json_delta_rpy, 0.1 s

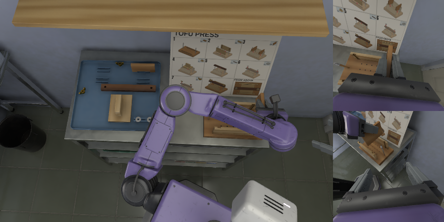R 506 -239 208, 22 73 -64, 96 -29 0, 94. L 528 -14 185, 70 30 -65, 40 -92 0, 15. Base. Camera 64 145 1048, 31 16 -94, 45 -90 -1

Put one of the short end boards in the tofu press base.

{"left": {"position": {"x": 0.4, "y": 0.0, "z": -3.0}, "grip": 0.00}}
